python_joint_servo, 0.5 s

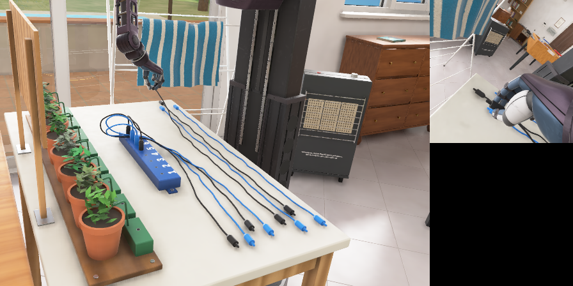R joints 52 73 -120 104 88 -59 -134, 122 -351 88, -7 -8 -99, -96 28 4, 8, tips 12 29 104, 20 50 104, 5 51 105, -9 36 47, -18 35 43. Torso joints 841. Base. Camera 1025 857 536, -66 -63 -40, -72 69 9
arm.servo_j([0.900, 1.273, -2.095, 1.818, 1.539, -1.025, -2.337])
arm.gripper.move(0.008)
arm.move_thumb(0.012, 0.029, 0.104)
arm.move_index(0.020, 0.050, 0.104)
arm.move_middle(0.005, 0.051, 0.105)
arm.move_ring(-0.009, 0.036, 0.047)
arm.move_little(-0.018, 0.035, 0.043)
torso.move(0.841)
base.move(0.000, 0.000, 0.000)

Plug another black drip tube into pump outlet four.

arm.servo_j([1.075, 1.491, -1.939, 2.172, 1.551, -1.147, -2.164])
arm.gripper.move(0.000)
arm.move_thumb(0.018, 0.065, 0.083)
arm.move_index(0.016, 0.032, 0.096)
arm.move_middle(0.004, 0.032, 0.095)
arm.move_ring(-0.009, 0.036, 0.046)
